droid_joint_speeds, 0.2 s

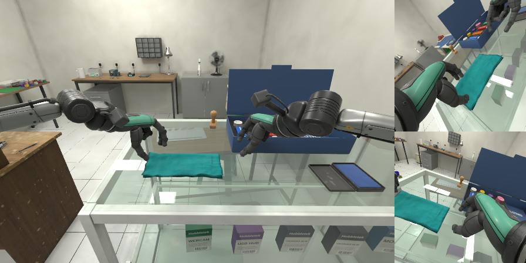R joints 108 60 -98 114 -116 48 -105, 557 -127 101, 18 41 -90, 98 -4 18, 25, tips 15 19 125, 15 75 126, 6 43 74, -10 40 66, -21 39 59. L joints 110 57 -101 104 93 -40 17, 557 122 88, 11 -22 -97, -81 55 -22, 50, tips 15 -14 124, 24 -79 126, 7 -79 125, -10 -40 66, -21 -39 60. Torso joints 289. Base. Head 0 23. Camera 129 0 367, 89 0 -46, 0 -100 0

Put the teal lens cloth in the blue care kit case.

[0.09, 0.09, 0.05, -0.07, 0.28, 0.21, -0.16, 0.74, 0.000, 0.000, 0.000, 0.000, 0.000, 0.000, 0.000, 0.000, 0.000, 0.000, 0.000, 0.000, 0.000, 0.000, 0.000, -0.16, -0.26, 0.18, -0.41, 0.57, -0.18, -0.93, 0.48, 0.000, 0.000, 0.000, 0.000, 0.000, 0.000, 0.000, 0.000, 0.000, 0.000, 0.000, 0.000, 0.000, 0.000, 0.000, 0.000, 0.000, 0.000, 0.00, 0.00, 0.00]
